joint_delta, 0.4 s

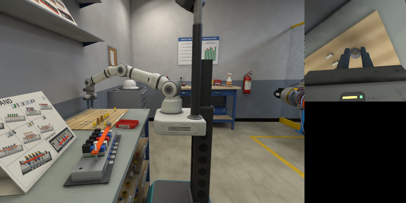R joints 19 65 45 -1 62 7, 781 -258 52, 11 -5 -99, -44 -90 0, 27. Torso joints 527. Base. Camera 89 1102 347, 9 -98 -18, -100 -9 -2

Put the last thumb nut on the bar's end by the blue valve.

R500494497500509500488 B500500500
